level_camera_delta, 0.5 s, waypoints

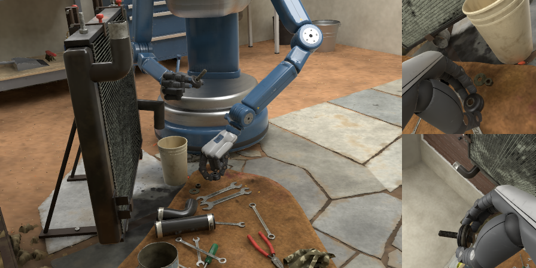R -55 454 1518, 75 -7 -66, -65 -26 -71, 44, tips 21 34 176, 33 100 178, 9 99 177, -14 61 79, -31 59 72. L 9 865 1544, 0 100 0, 89 0 45, 37, tips 21 -37 176, 33 -95 178, 8 -95 178, -14 -60 80, -31 -59 72. Camera 942, -2 40 91, 100 6 0

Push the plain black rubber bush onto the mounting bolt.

R499500501500500500486t504540487i497479494m500480493r500500499l501500501 L507387487515473505484t502473492i498514496m500514495r500498499l501500500
